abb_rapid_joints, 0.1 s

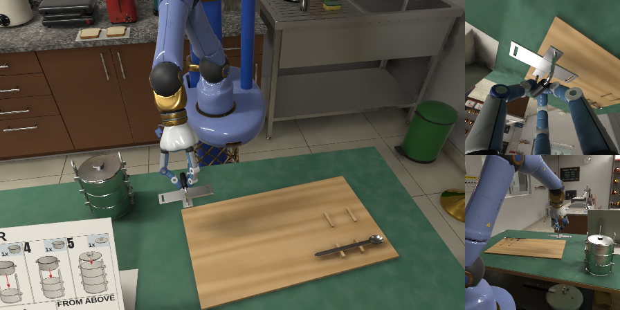R joints 46 23 32 93 -1 44 -110, 598 -152 180, 43 6 -90, -4 100 5, 7, tips 0 -20 146, 6 3 144, -7 4 144. Torso joints 496. Base. Camera 1197 -156 800, -73 14 -67, 19 98 0
MoveAbsJ [45.8,22.7,31.9,93.0,-0.6,44.3,-109.8], vmax, fine, tool0;
g_MoveTo 7.0;
Set_thumb [0.0,-19.6,146.4];
Set_index [5.6,2.9,144.2];
Set_middle [-7.4,4.2,144.0];
Set_torso [495.9];
Set_base [0.0,0.0,0.0];

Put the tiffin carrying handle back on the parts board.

MoveAbsJ [40.1,25.9,29.9,95.9,-4.1,37.5,-104.4], vmax, fine, tool0;
g_MoveTo 0.0;
Set_thumb [1.0,0.3,135.7];
Set_index [-1.3,-10.1,136.3];
Set_middle [-5.2,-6.8,140.1];
Set_base [0.1,0.0,0.0];
